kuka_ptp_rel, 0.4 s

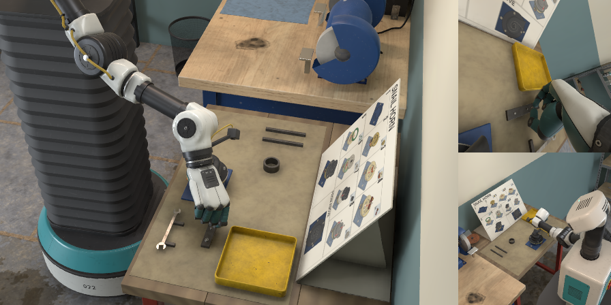R joints 37 26 38 -11 -53 37, 522 -589 30, -15 -14 -98, 67 -74 0, 0, tips 17 36 106, 19 54 108, 7 44 65, -10 43 57, -22 41 52. Torso joints 450. Base. Camera 726 -1465 1010, -14 75 -65, 98 18 0

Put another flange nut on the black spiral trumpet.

PTP_REL {A1 -0.94, A2 -0.36, A3 2.99, A4 -0.33, A5 -2.66, A6 0.56}
